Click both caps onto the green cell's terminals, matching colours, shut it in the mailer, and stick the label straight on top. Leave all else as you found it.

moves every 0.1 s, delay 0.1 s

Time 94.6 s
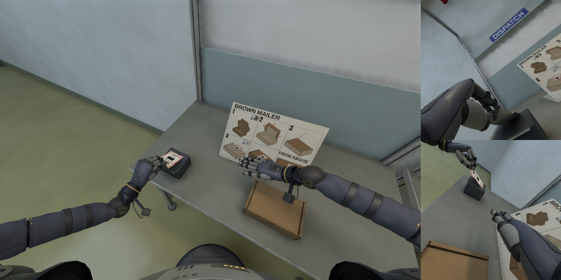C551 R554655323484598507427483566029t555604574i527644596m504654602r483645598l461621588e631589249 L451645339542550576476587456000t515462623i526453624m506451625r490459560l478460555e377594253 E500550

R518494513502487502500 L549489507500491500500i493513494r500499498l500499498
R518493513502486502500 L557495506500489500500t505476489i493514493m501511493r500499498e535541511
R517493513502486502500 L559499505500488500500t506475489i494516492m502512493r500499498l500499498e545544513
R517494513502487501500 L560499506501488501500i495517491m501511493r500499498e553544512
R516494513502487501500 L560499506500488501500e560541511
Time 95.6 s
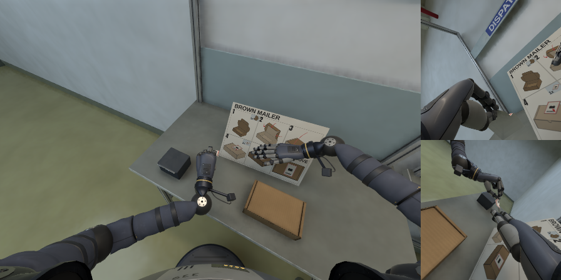C551 R572648337476597505406475523029t555604574i527644596m504654602r483645598l461621588e628590258 L508639347509550586495587450000t513461623i523452625m505452624r490457556l478458551e428628262 E500550

R505498504501497500500 L525499502500495500500
R501499501500498500500 L510499501t507475489
Li494517491m498511494
hold
R500500500
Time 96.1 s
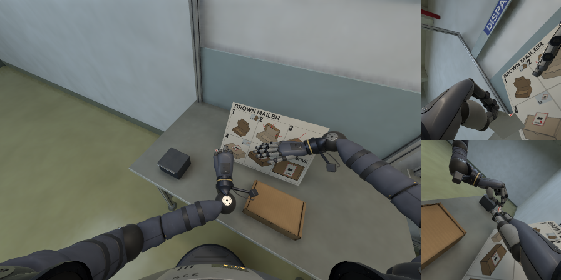C551 R574647338475597504405474517029t555604574i527644596m504654602r483645598l461621588e627590261 L520639348502550587499587450000t514461623i524452625m506452625r490457556l478458551e444630263 E500550

Lt508476489i494517491m501512492
hold
R501500500 L501500500t509476489i493519490m501512492
L500500501
Lm499511494
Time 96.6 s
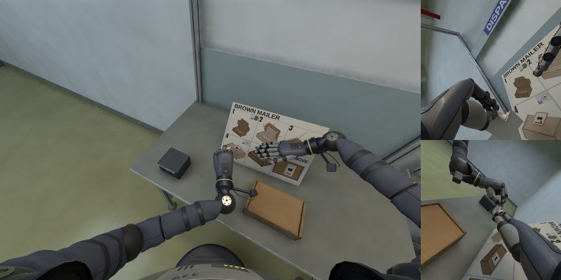C551 R574647338475597504405475517029t555604574i527644596m504654602r483645598l461621588e627590261 L520639348502550586499587450000t514460623i523453624m506453624r490457556l478458551e444630263 E500550

hold
hold
B499500497
R500500500 B495500487
L500500499 B488500473
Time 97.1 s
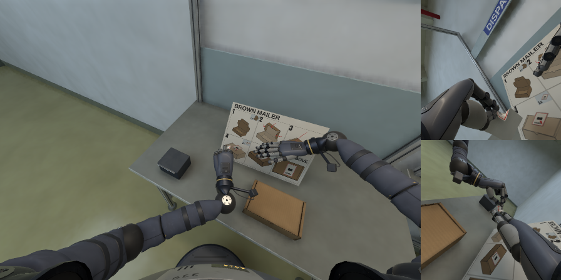C551 R574647338475597504405475517029t555604574i527644596m504654602r483645598l461621588e627590261 L520639348502550586499587450000t515460623i524454624m506453624r490457556l478458551e444630263 E500550

R501499498 L502499497t508476489i493519490 B481501457
R502499496 B476501443
R503499496 B473502434
R501499498 Lt509475489i493519489 B470502429
L500500501 B469502426
